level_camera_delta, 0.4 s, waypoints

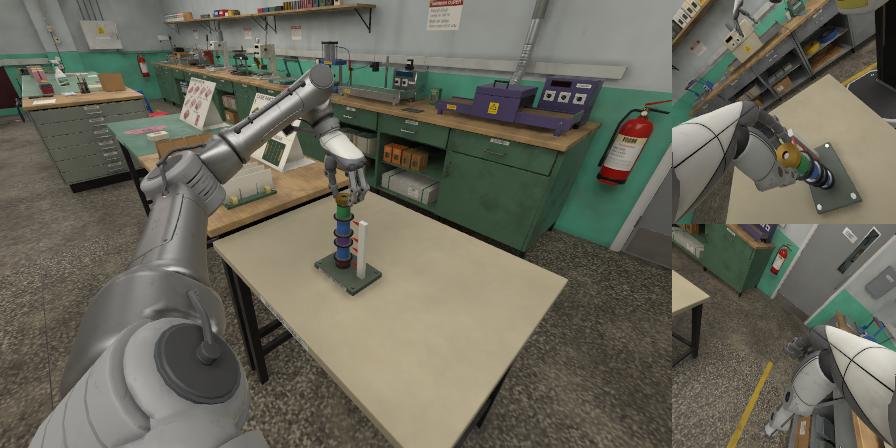R 599 203 20, 0 100 0, 75 0 66, 104, tips 9 -10 133, 25 112 135, 7 113 135, -11 113 131. L 19 326 647, 2 100 0, -75 2 66, 36, tips 14 -23 134, 26 -76 135, 6 -75 135, -11 -45 61. Base. Head 49 32. Camera 1310, 0 53 85, 100 0 0

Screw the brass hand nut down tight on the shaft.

R499499499500500500500 L499499499499429502504t500500499i500497500m500496500r500500500 B500500500 E499500
